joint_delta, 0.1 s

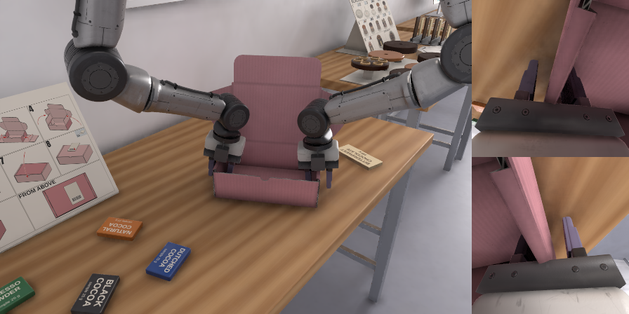R joints -32 11 -35 94 -13 -68 70, 60 -127 829, -6 -10 -99, -47 -87 12, 37. L joints 8 23 -82 88 6 -74 51, 182 97 831, 8 15 -99, -47 -87 -17, 37. Torso joints 653. Base. Camera -633 305 1351, 83 -25 -49, -30 -95 -1

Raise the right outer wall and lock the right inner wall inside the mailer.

R512488501472487482503500 L500500499488498508500500 T499 B500500500
